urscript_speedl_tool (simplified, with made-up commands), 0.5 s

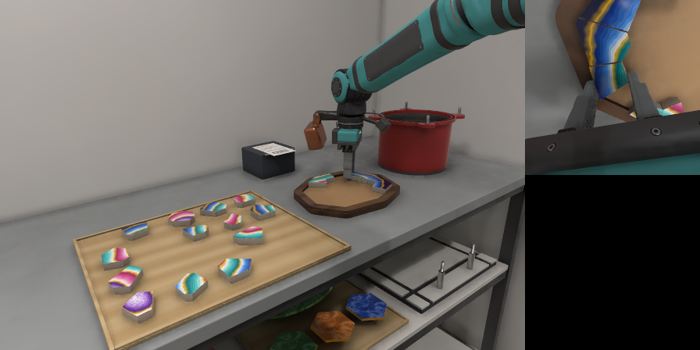R 217 326 928, 0 100 0, -36 1 -93, 37. Camera 359, -1 33 94, 100 4 0

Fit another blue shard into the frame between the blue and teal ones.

speedl(in_tool([0.001, 0.000, 0.002, 0.00, -0.01, 0.00]), a=5)
rq_move(134)
